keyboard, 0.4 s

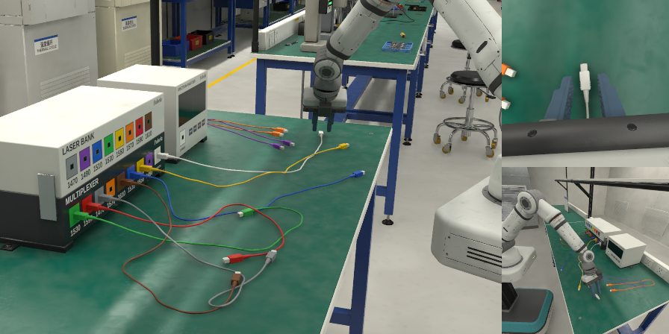R 207 491 1822, 2 87 49, 100 0 -5, 28. Base. Camera 521, 1 32 95, 100 -3 0

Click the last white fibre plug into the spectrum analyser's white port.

> a1 f11 w2
